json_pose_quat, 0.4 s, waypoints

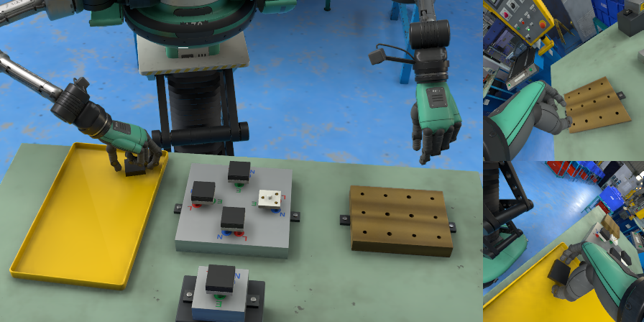R 383 -167 20, 0 0 -100, -4 100 0, 55, tips 15 11 124, 24 81 125, 6 81 125, -10 40 66, -22 39 59. L 587 392 165, -1 1 -100, -100 2 1, 13, tips 15 -27 124, 15 -67 126, 7 -44 74, -10 -40 66, -21 -39 60. Base. Camera 1456 -86 997, -73 11 -68, 15 99 0
{"right": {"position": [0.383, -0.167, 0.020], "rotation": [0.002, 0.022, -1.000, -0.001], "gripper": 0.055, "thumb": [0.015, 0.011, 0.124], "index": [0.024, 0.081, 0.125], "middle": [0.006, 0.081, 0.125], "ring": [-0.010, 0.040, 0.066], "little": [-0.022, 0.039, 0.059]}, "left": {"position": [0.587, 0.392, 0.165], "rotation": [0.001, 0.700, -0.714, -0.006], "gripper": 0.013, "thumb": [0.015, -0.027, 0.124], "index": [0.015, -0.067, 0.126], "middle": [0.007, -0.044, 0.074], "ring": [-0.010, -0.040, 0.066], "little": [-0.021, -0.039, 0.060]}, "base": [0.000, 0.000, 0.000]}

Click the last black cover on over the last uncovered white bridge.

{"right": {"rotation": [0.002, 0.017, -1.000, -0.001], "gripper": 0.039, "thumb": [0.015, 0.020, 0.124], "index": [0.024, 0.073, 0.125], "middle": [0.006, 0.073, 0.125], "ring": [-0.010, 0.040, 0.065], "little": [-0.021, 0.039, 0.059]}, "left": {"position": [0.587, 0.392, 0.164], "rotation": [-0.002, 0.700, -0.714, -0.003], "middle": [0.006, -0.044, 0.073], "ring": [-0.010, -0.040, 0.067]}}
